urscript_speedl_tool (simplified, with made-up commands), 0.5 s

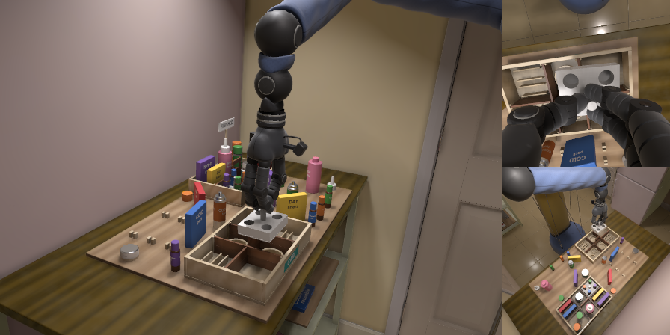R 51 370 813, 0 100 1, -61 1 -79, 0, tips 0 -10 176, 15 6 177, -15 12 178. Base. Camera 568, 2 34 94, 100 -5 0

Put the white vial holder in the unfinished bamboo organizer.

speedl(in_tool([0.017, 0.062, 0.107, 0.00, 0.00, -0.02]), a=5)
rq_move(255)
set_thumb([0.000, 0.002, -0.001])
set_index([0.000, 0.000, 0.000])
set_middle([0.000, 0.000, 0.000])
set_base([0.000, 0.000, 0.000])
